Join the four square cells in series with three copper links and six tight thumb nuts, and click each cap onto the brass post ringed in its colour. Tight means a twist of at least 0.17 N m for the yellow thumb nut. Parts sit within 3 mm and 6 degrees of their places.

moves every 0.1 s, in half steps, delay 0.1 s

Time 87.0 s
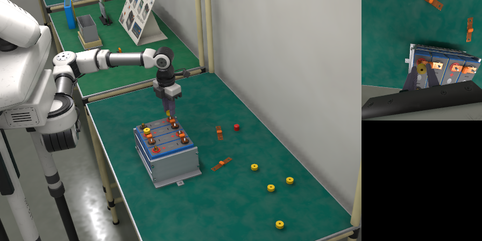C535 R459752627500600500567500426023e369699635

R500510500
R500512500
R500512500
R500510500
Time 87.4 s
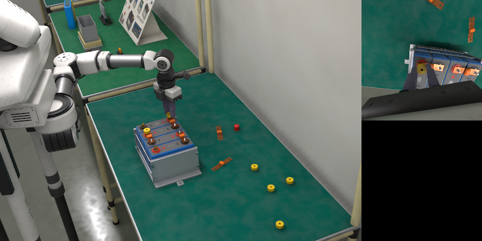C535 R459755627500600500567500426023e369700635

hold
hold
R500506498500542500500
R500506498500586500500
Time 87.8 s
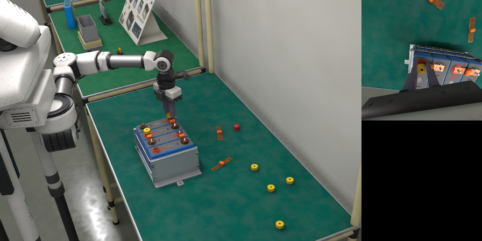C535 R459755627500600500565500424023e369701635

R500506498498602500500
R500506498498602500500
R500506498498602500500
R500504498498604500500
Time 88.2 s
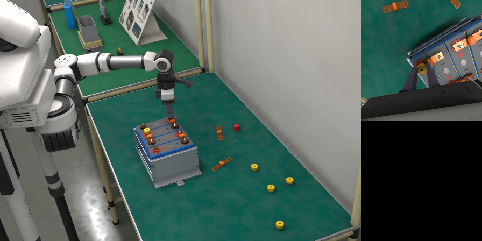C535 R459755627500600500487500401023e370703636

R500504498498604500500
R500504498498604500500
R500504500498602500500e502520502
R498504500498602500500
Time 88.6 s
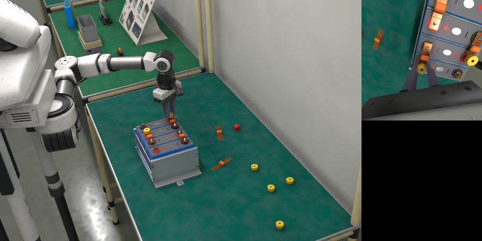C535 R459755627500600501428500430023e370704636

R498502500498604500500
R500502500498604500500
R500502500498602500500
R500502500498602500500
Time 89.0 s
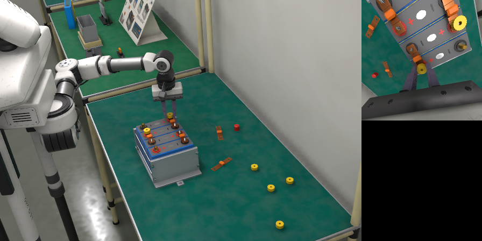C535 R459755627500600501400500499023e370707636

R500502500500602500500
R500502500500602500500
R500500500500602498500
R500500500500602498500
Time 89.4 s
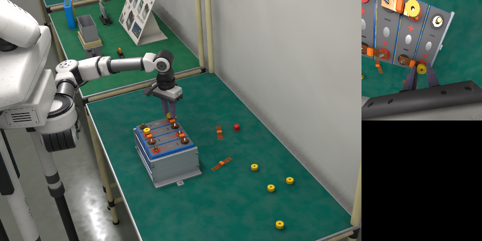C535 R459755627500600501434500575023e369708636

R500500500498602500500
R500500500498594500510e502516502
R502500500498560500507
hold
